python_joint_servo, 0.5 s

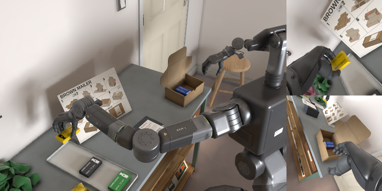R joints 98 59 -95 98 117 -46 -38, 517 -188 912, 7 16 -99, 41 90 17, 61, tips 15 9 125, 22 85 125, 3 84 125, -13 85 122, -28 87 109. L joints 63 79 -46 65 69 -58 -3, 496 710 918, -1 22 -98, -96 -28 -5, 46, tips 16 -17 124, 20 -79 125, 4 -78 126, -13 -71 121, -27 -75 109. Torso joints 225. Base. Camera -501 959 1831, 68 -44 -59, -55 -84 0
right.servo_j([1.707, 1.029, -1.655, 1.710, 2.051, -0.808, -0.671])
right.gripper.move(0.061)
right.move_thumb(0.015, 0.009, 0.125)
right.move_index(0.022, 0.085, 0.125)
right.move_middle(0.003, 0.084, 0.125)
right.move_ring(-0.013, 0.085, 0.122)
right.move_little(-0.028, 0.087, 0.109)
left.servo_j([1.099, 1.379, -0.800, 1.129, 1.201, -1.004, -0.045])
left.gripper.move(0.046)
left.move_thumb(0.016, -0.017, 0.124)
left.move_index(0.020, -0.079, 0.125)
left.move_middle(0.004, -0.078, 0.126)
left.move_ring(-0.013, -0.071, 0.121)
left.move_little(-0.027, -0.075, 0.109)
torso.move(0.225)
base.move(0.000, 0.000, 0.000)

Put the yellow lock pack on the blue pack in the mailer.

right.servo_j([1.707, 1.028, -1.655, 1.709, 2.050, -0.808, -0.671])
right.move_index(0.021, 0.085, 0.125)
right.move_middle(0.004, 0.085, 0.125)
right.move_little(-0.027, 0.086, 0.109)
left.servo_j([0.938, 1.613, -0.835, 1.657, 1.324, -0.886, 0.098])
left.gripper.move(0.031)
left.move_thumb(0.015, -0.037, 0.120)
left.move_index(0.020, -0.071, 0.124)
left.move_middle(0.004, -0.066, 0.122)
left.move_ring(-0.013, -0.071, 0.122)
